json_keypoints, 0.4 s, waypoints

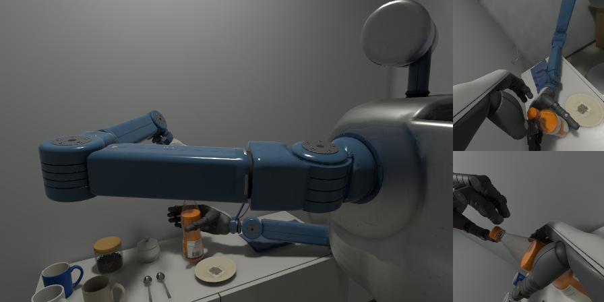R 648 397 171, -16 98 14, 99 15 5, 133, tips 17 -10 176, 30 144 178, 6 144 178, -18 144 173, -39 141 149. L 651 342 286, 1 0 -100, -15 99 -1, 61, tips 21 -25 176, 34 -107 178, 9 -107 178, -14 -57 93, -31 -57 83. Camera -350 626 636, 90 -39 -21, -40 -91 -5
{"right": {"points": [666.9, 280.1, 154.7, 572.5, 385.8, 167.4, 723.3, 409.1, 175.3], "thumb": [17.2, -10.1, 176.3], "index": [29.7, 143.8, 178.4], "middle": [5.9, 144.1, 178.1], "ring": [-17.7, 144.3, 172.8], "little": [-38.9, 141.3, 148.9]}, "left": {"points": [649.9, 343.0, 406.2, 645.4, 382.4, 286.0, 657.1, 302.5, 286.5], "thumb": [21.2, -24.9, 176.1], "index": [33.7, -107.1, 178.5], "middle": [9.2, -107.1, 177.9], "ring": [-14.1, -57.0, 92.7], "little": [-30.7, -56.6, 82.6]}}

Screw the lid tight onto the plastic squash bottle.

{"right": {"points": [678.3, 193.6, 182.9, 584.6, 300.4, 183.8, 734.7, 323.8, 189.3], "thumb": [17.5, -9.2, 176.2], "index": [29.7, 143.8, 177.8], "middle": [5.9, 144.0, 177.4], "ring": [-17.3, 144.2, 173.0], "little": [-39.2, 143.3, 148.4]}, "left": {"points": [650.3, 342.2, 406.7, 645.7, 381.6, 286.5, 657.4, 301.9, 287.0], "thumb": [21.0, -25.7, 176.1], "index": [33.7, -107.3, 178.5], "middle": [9.1, -107.3, 177.9], "ring": [-14.2, -57.2, 94.0], "little": [-30.6, -55.9, 84.3]}}
